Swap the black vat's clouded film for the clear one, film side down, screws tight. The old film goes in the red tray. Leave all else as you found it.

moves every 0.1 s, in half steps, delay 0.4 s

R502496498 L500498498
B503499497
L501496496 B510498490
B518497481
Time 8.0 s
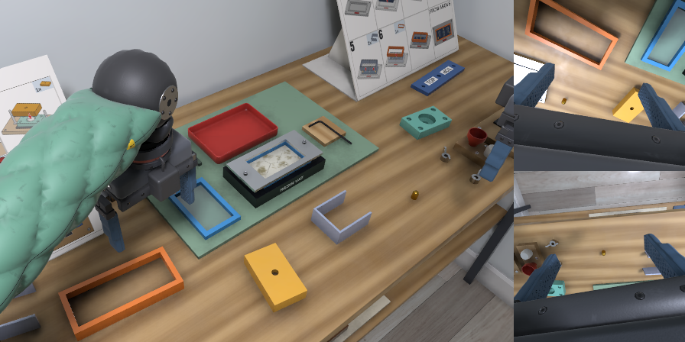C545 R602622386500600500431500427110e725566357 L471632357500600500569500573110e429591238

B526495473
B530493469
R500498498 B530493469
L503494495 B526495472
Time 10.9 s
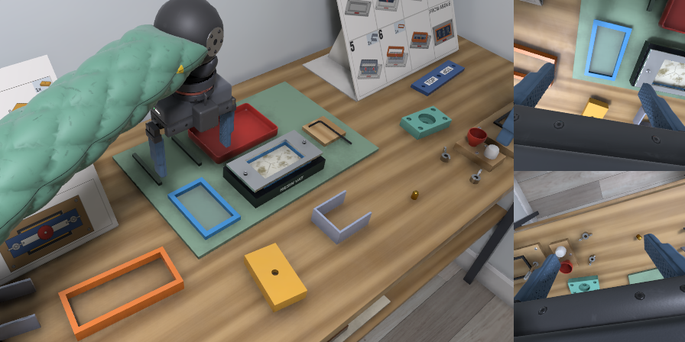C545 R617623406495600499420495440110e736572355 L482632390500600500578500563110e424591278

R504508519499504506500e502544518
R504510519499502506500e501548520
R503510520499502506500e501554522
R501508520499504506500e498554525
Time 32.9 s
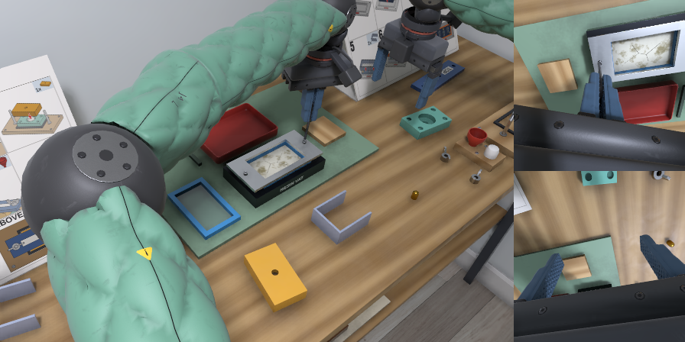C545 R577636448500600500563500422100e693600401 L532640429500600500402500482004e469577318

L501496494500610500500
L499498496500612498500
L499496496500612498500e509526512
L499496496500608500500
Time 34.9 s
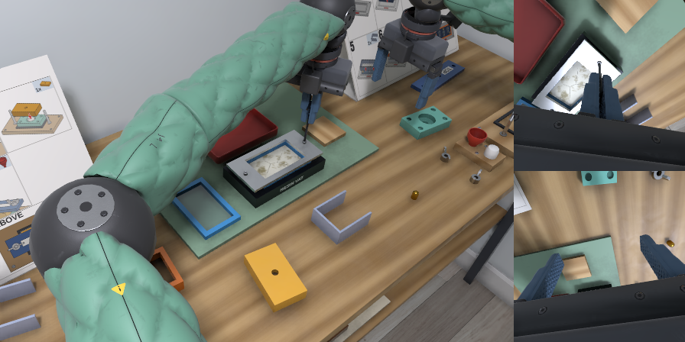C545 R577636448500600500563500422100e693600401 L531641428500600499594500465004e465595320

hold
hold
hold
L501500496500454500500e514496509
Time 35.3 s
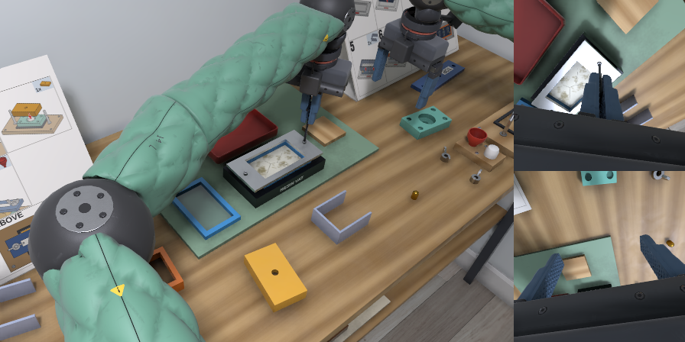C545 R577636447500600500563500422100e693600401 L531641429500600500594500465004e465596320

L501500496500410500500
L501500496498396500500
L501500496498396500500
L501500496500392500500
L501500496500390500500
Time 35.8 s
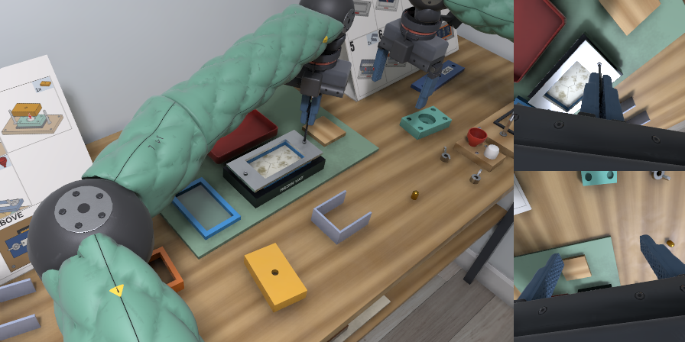C545 R577636448500600500563500422100e693600401 L531641428500600500597500478004e465595320

L501500496500388498500
L502500498500388498500
L502500498500390498500
L502500498500390500500
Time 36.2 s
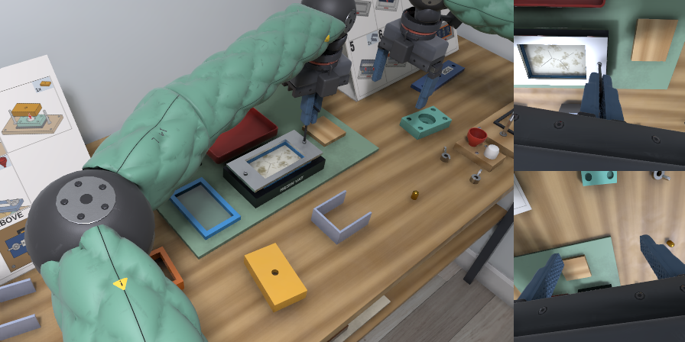C545 R577636448500600500563500422100e693600401 L532641428500600501584500554004e465592320

L502500498500388500500
L502500498500388500500e518490508
L502500498500390500500
L500498498500388500500
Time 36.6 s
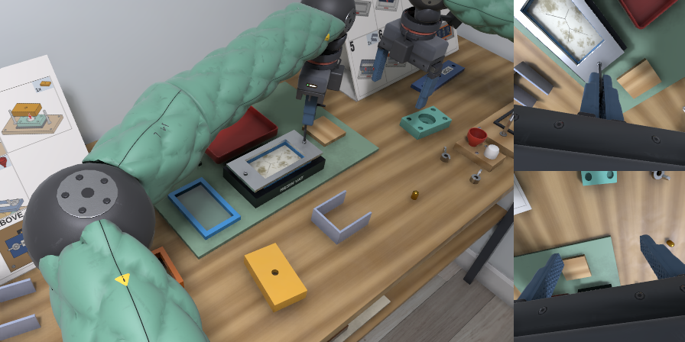C545 R577636447500600500563500422100e693600401 L532641429500600500516500599004e466589320

L500498498500388500500
L500498498500390500500
L499498496502390500500
L499498496502388500500e516488507
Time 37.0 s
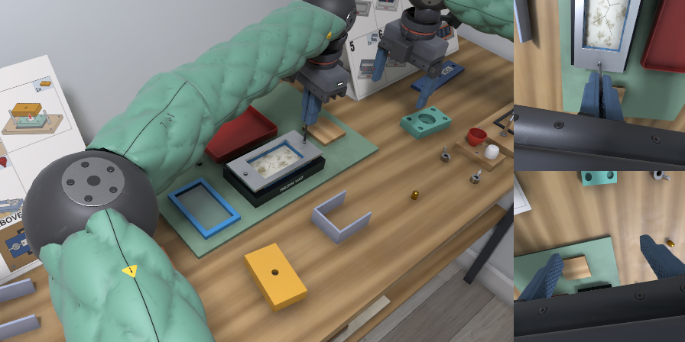C545 R577636448500600500563500422100e693601401 L532641429499600500437500577004e467585319

L499498496500388500500
L502498498500390500500
L502498498500390500500
L499498496500390500500e525484511
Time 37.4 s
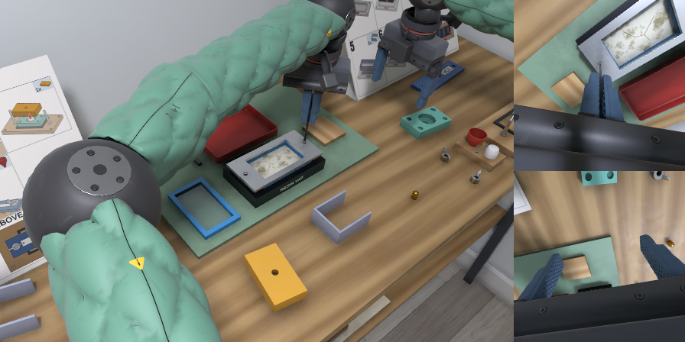C545 R577636448500600500563500422100e693601401 L532641429500600500400500504004e468581318

L499498496500390500500
L499498496500392500500
L499498496500390500500
L499494496500418500500
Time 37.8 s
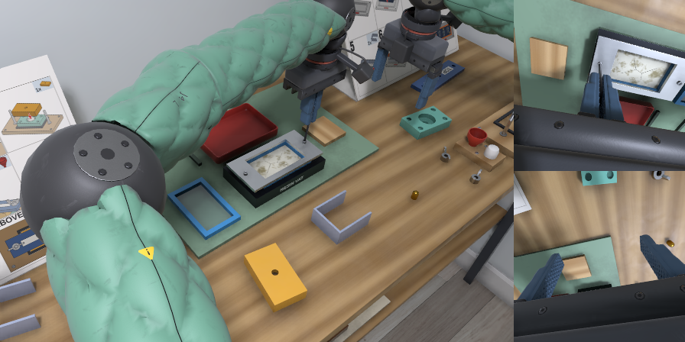C545 R577636448500600500563500422100e693600401 L531641429500600500431500428004e470575318

L500488498500464500500
L500486498500522500500
L500488498502574500500
L499494496502602500500
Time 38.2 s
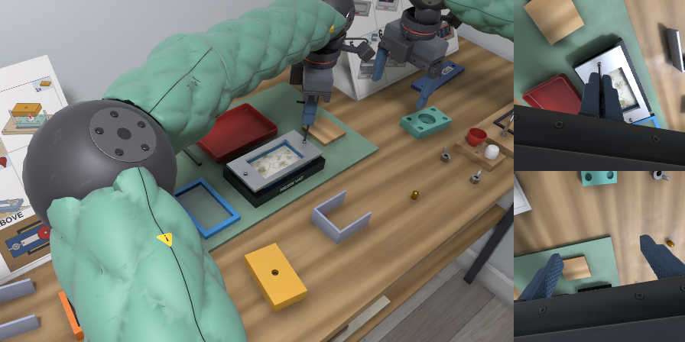C545 R577636448500600500563500422100e693600401 L531641429500600500507500400004e473568317

L500496498500610500500
L502496498500608500500
L502498498500608500500
L502498498500610500500e506534515
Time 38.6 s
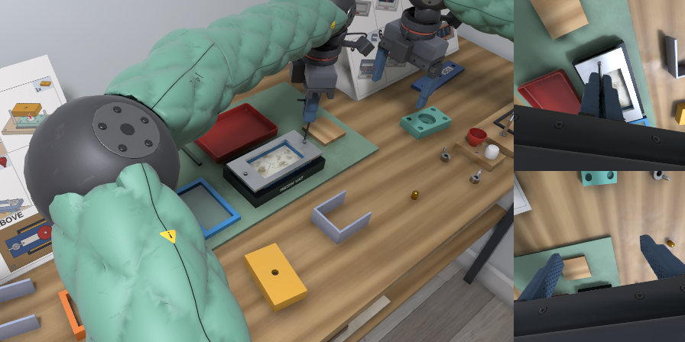C545 R577636448500600500563500422100e693600401 L532640429500600500497500400004e472569317

L502498498500612500500
L501496496502610500500
L499496496502612500500
L501496496500612500500
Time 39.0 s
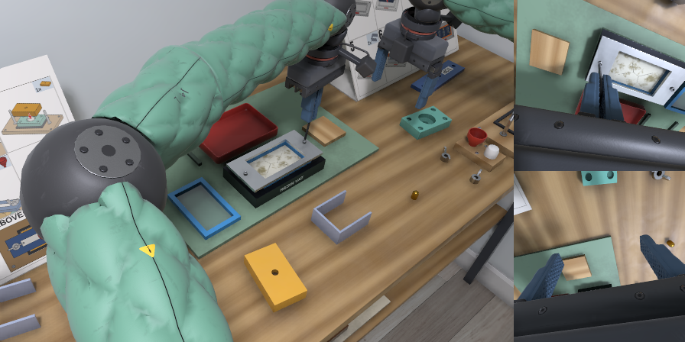C545 R577636448500600500563500422100e693600401 L532640429500600500424500435004e470576318

L502498498500608500500
L502496498500610500500
L499498496500610500500
L501498494500610500500
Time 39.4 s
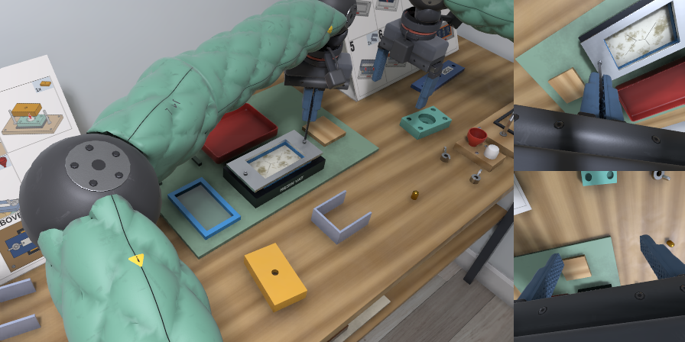C545 R577636448500600500563500422100e693600401 L532640429500600500401500515004e468580318

L499496496500610500500
L499496496500610500500
L499498496500608500500
L499496496500612500500e510520510
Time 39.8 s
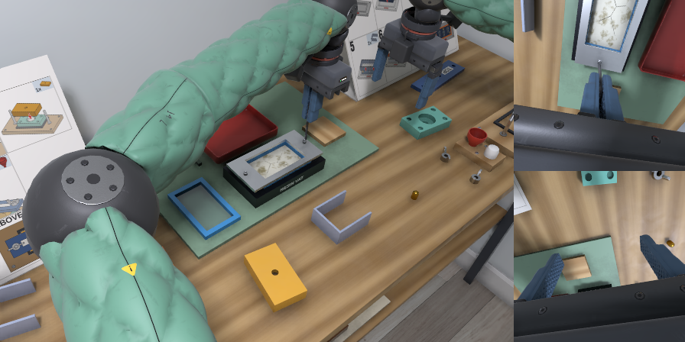C545 R577636448500600500563500422100e693600401 L532640429500600500445500583004e467585319

L499496496500610500500
L499498496500610500500
L499498496500610500500
L500496498500606500500
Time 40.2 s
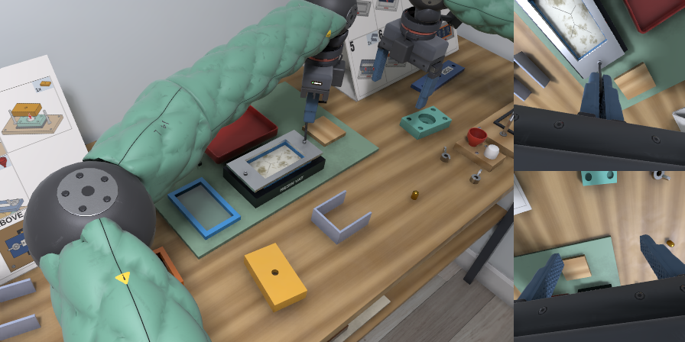C545 R577636448500600500563500422100e693600401 L532640428500600500525500597004e466590320

L500496498500606500500
L499496496500606500500
L499498496500592500500
L500498498500550500500
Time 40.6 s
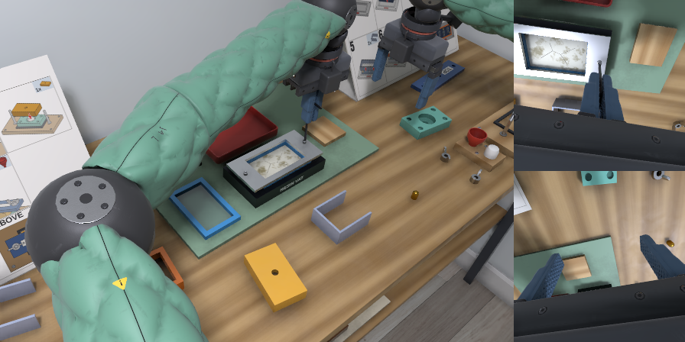C545 R577636448500600500563500422100e693600401 L532640428500600500588500547004e465592320

L500500498500516500500
L499500496
L499502496
L500502498
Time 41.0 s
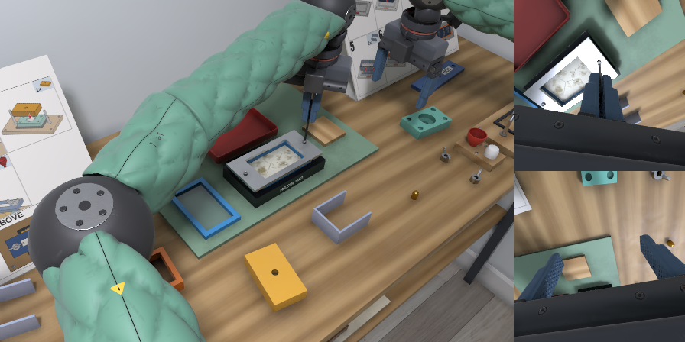C545 R577636448500600500563500422100e693600401 L532640428500600500596500472004e465595320

L500504498
hold
hold
hold
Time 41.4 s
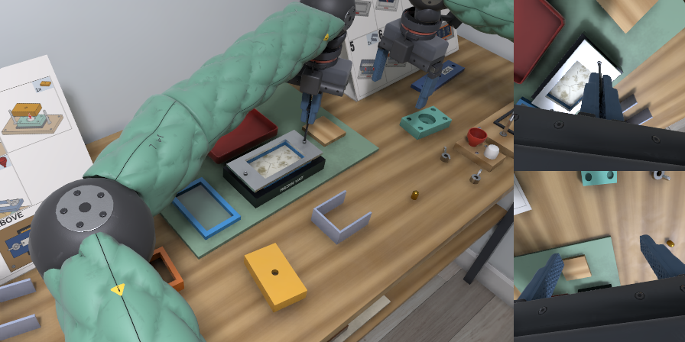C545 R577636447500600500563500422100e693600401 L531641428500600500594500465004e465596320

hold
L501498496500456500500
L501498496500410500500e513486505
L501498496500394500500e515476505
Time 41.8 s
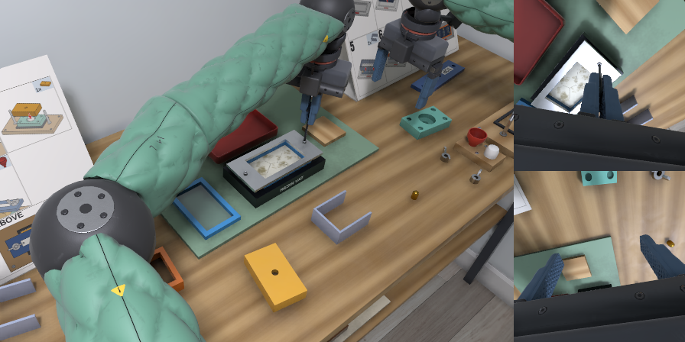C545 R577636448500600500563500422100e693600401 L531641429500600500594500465004e465596321

L501498496500394500500
L501498496500392500500
L501498496500392500500
L502498498500390498500
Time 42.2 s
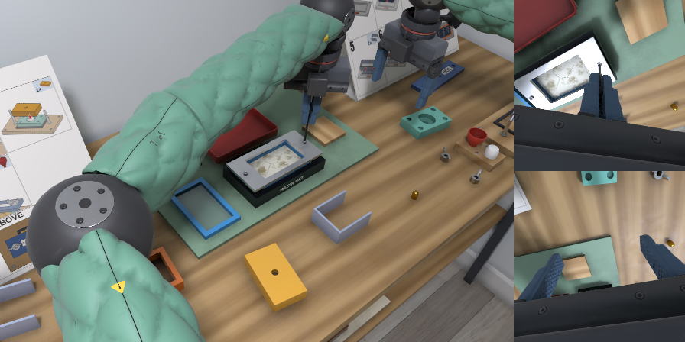C545 R577636448500600500563500422100e693600401 L532641428500600500600500507004e465594320

L502498498500388498500e516494509
L502498498500388500500
L502498498500390500500
L502498498500388500500
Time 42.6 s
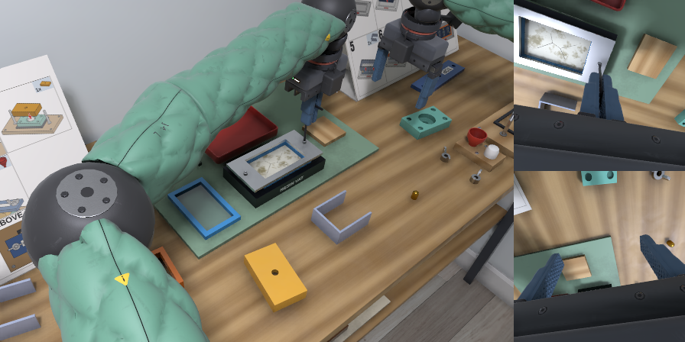C545 R577636448500600500563500422100e693601401 L532641428500600501563500578004e466589319

L502498498500390500500e518490508
L502498498500392500500
L502498498502388500500
L500498498502388500500
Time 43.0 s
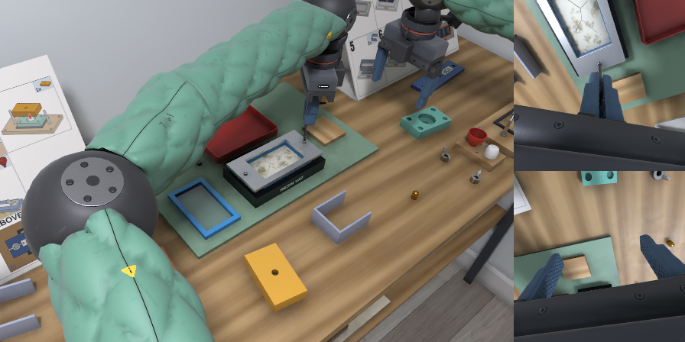C545 R577636448500600500563500422100e693600401 L532641429500600500483500599004e467585319

L500498498500388498500e520488508
L500498498500390498500
L499500496500390500500
L499500496500390500500
